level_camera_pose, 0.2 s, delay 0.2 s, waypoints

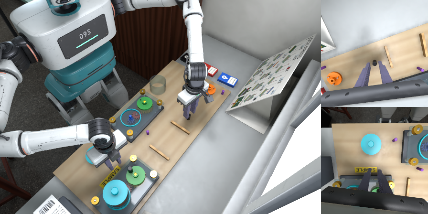R -174 846 321, 0 100 0, 73 0 68, 26. L 129 850 555, 0 100 0, -76 0 -65, 31. Base. Camera 909, 0 82 57, 100 0 0
R457712330500600500573500568026 L532712389500600500424500435031 B500500500

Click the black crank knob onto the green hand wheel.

L532718389500600500425500434031
